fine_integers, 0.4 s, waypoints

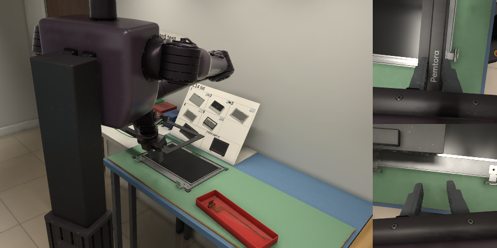R 314 -17 103, 32 -4 -95, -15 -99 -1, 36. L 430 119 116, -12 -40 -91, -95 30 0, 21. Base. Camera -702 -593 781, 83 37 -41, 42 -90 5
31364,-1707,10316,30776,-2361,5088,3568,43040,11897,11631,16343,-22339,3669,2086,0,0,0

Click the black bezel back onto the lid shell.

30227,-11072,10316,31033,472,5837,768,39243,3496,8631,16939,-21879,3780,38,-8,-60,-3
